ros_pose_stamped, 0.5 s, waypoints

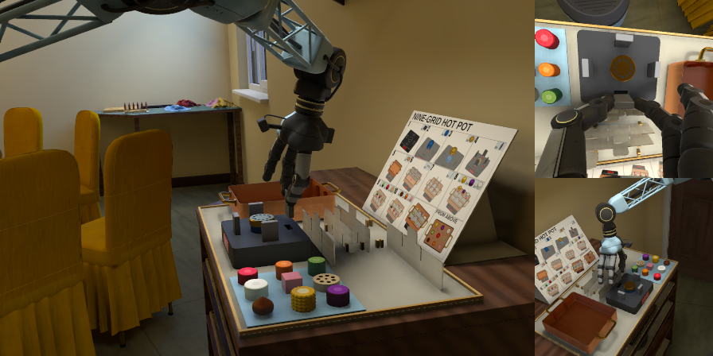R 757 -21 137, -19 19 -96, 25 96 14, 28, tips 0 -27 175, 30 97 176, 0 25 177, -30 97 176. Camera 254 -1009 424, 40 89 -23, 90 -42 -4
pose: {position: {x: 0.7569, y: -0.0206, z: 0.1369}, orientation: {x: -0.118, y: -0.984, z: -0.085, w: 0.105}}
gripper: {position: 0.0283}
thumb: {thumb_x: 0.0000, thumb_y: -0.0271, thumb_z: 0.1753}
index: {index_x: 0.0303, index_y: 0.0966, index_z: 0.1759}
middle: {middle_x: 0.0000, middle_y: 0.0246, middle_z: 0.1771}
ring: {ring_x: -0.0303, ring_y: 0.0969, ring_z: 0.1758}

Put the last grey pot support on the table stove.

pose: {position: {x: 0.7554, y: -0.0166, z: 0.1215}, orientation: {x: -0.126, y: -0.983, z: -0.087, w: 0.106}}
gripper: {position: 0.0137}
thumb: {thumb_x: 0.0000, thumb_y: -0.0125, thumb_z: 0.1704}
index: {index_x: 0.0303, index_y: 0.0958, index_z: 0.1762}
middle: {middle_x: 0.0000, middle_y: 0.0051, middle_z: 0.1697}
ring: {ring_x: -0.0303, ring_y: 0.0965, ring_z: 0.1760}
